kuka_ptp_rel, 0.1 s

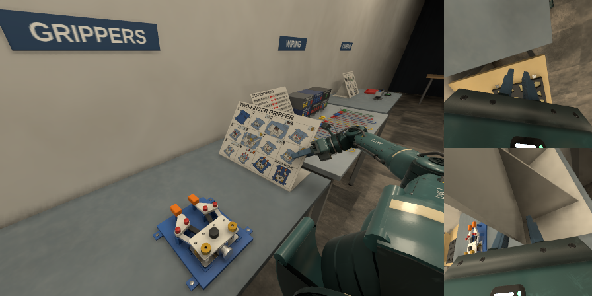R joints 123 103 -126 49 -36 73 -50, 343 -712 126, 76 32 -56, 0 -87 -50, 34. L joints 112 77 -97 117 -79 101 -80, 370 349 201, 0 0 -100, -86 51 0, 19. Torso joints 344. Base. Head -44 28. Camera 95 -63 500, 64 -61 -47, -69 -73 0

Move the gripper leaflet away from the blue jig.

R: PTP_REL {A1 -0.04, A2 -0.01, A3 0.12, A4 0.02, A5 -0.06, A6 0.05, A7 0.08}
R: GRIP(0.2)
